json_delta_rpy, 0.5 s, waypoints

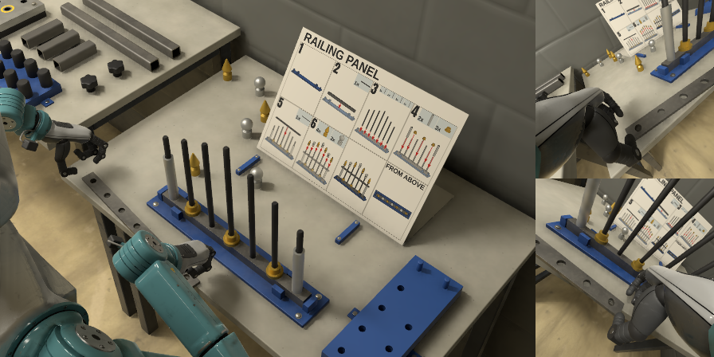R 423 -50 23, 1 9 -100, 99 -10 0, 24, tips 17 20 106, 17 74 107, 6 44 74. L 463 327 35, -5 -26 -97, -99 16 1, 24, tips 16 -20 107, 16 -74 107, 6 -44 74. Base. Camera -40 -687 1117, 51 47 -73, 68 -74 0

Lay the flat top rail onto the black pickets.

{"right": {"position": {"x": 0.0, "y": 0.1, "z": 0.1}, "thumb": {"thumb_x": 0.0, "thumb_y": -0.3, "thumb_z": 0.1}, "index": {"index_x": 0.0, "index_y": 0.2, "index_z": 0.1}, "middle": {"middle_x": 0.0, "middle_y": 0.0, "middle_z": 0.1}}, "left": {"position": {"x": -0.8, "y": -0.2, "z": -11.8}, "rotation": {"roll": 0.0, "pitch": -0.4, "yaw": 3.3}, "thumb": {"thumb_x": 0.1, "thumb_y": -0.6, "thumb_z": -0.5}, "index": {"index_x": 0.0, "index_y": 0.4, "index_z": 0.6}, "middle": {"middle_x": -0.1, "middle_y": -0.3, "middle_z": -0.7}}, "base": {"forward": 0.1, "left": 0.0, "turn_left": 0.0}}
